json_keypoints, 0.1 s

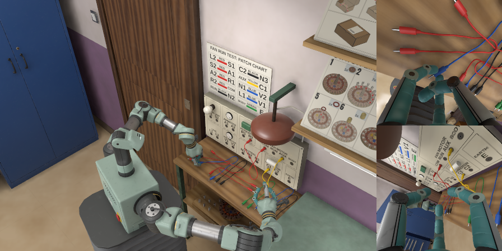R 579 -234 210, 55 84 0, 0 0 -100, 39, tips 0 -28 146, 24 14 146, -24 14 147. L 510 238 40, 25 -6 -97, 93 -24 26, 20, tips 0 -28 102, 11 -5 146, -12 -6 146. Base. Camera -242 -1092 1551, 36 69 -63, 86 -51 -7
{"right": {"points": [513.3, -334.3, 209.7, 579.0, -233.9, 239.4, 579.2, -234.0, 180.1], "thumb": [0.0, -27.6, 146.3], "index": [24.4, 13.6, 146.5], "middle": [-23.7, 13.6, 146.8]}, "left": {"points": [479.4, 245.7, 155.4, 528.4, 233.4, 44.8, 491.3, 243.0, 34.4], "thumb": [0.0, -28.0, 102.5], "index": [11.1, -4.9, 145.6], "middle": [-12.0, -6.2, 145.7]}, "base": [0.0, 0.0, 0.000]}

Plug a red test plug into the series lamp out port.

{"right": {"points": [513.3, -334.4, 209.5, 579.0, -234.0, 239.4, 579.3, -234.1, 179.8], "thumb": [0.0, -27.7, 146.3], "index": [24.1, 13.9, 146.2], "middle": [-23.7, 13.0, 146.2]}, "left": {"points": [512.8, 295.7, 156.2, 550.6, 275.1, 43.5, 529.8, 286.6, 37.1], "thumb": [0.0, -27.9, 101.8], "index": [4.1, -4.0, 142.7], "middle": [-4.9, -4.6, 142.2]}, "base": [0.1, 0.0, 0.000]}
